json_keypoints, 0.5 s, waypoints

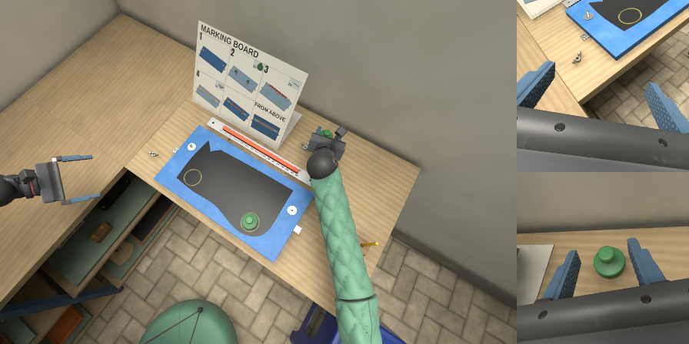R 1110 132 85, 80 32 -51, 37 -93 -1, 58. L 467 579 145, 78 -32 -53, -55 -75 -36, 110. Camera 647 24 820, 24 25 -94, 67 -74 -2
{"right": {"points": [1014.5, 93.9, 146.3, 1096.1, 168.3, 85.3, 1124.7, 95.5, 84.9]}, "left": {"points": [373.0, 617.6, 208.7, 431.2, 530.2, 121.6, 502.8, 628.3, 168.0]}}

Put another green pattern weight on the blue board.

{"right": {"points": [1042.6, 105.8, 102.2, 1124.3, 180.2, 41.2, 1152.9, 107.3, 40.9]}, "left": {"points": [373.5, 617.9, 208.4, 431.6, 530.4, 121.3, 503.3, 628.4, 167.7]}}
